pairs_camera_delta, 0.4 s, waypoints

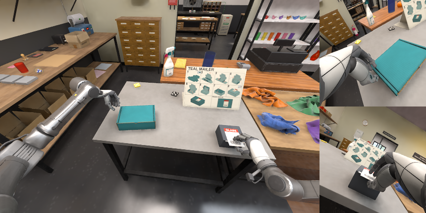R 400 191 647, -10 12 99, 9 -99 13, 22, tips 15 31 134, 25 69 135, 6 69 135, -11 65 132. L -278 0 782, 24 79 56, -30 61 -74, 23, tips 15 -29 134, 25 -69 135, 6 -67 135, -11 -70 132. Base. Head 3 42. Camera 664, 0 -74 -68

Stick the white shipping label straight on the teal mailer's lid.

R: position x=+1 y=-6 z=-3 rotation rx=-0.3 ry=-0.3 rz=-0.3 grip=-10 thumb thumb_x=+0 thumb_y=+4 thumb_z=+0 index index_x=+0 index_y=-6 index_z=+0 middle middle_x=+1 middle_y=-7 middle_z=+0 ring ring_x=-1 ring_y=-9 ring_z=-1 | L: position x=+8 y=-6 z=+2 rotation rx=+0.8 ry=+4.6 rz=+14.3 grip=-13 thumb thumb_x=+1 thumb_y=-6 thumb_z=+0 index index_x=+0 index_y=+8 index_z=+0 middle middle_x=+1 middle_y=+8 middle_z=+0 ring ring_x=+0 ring_y=+10 ring_z=+0 | base forward=+0 left=+0 turn_left=+0.0 | head pan=+0.2 tilt=-0.1
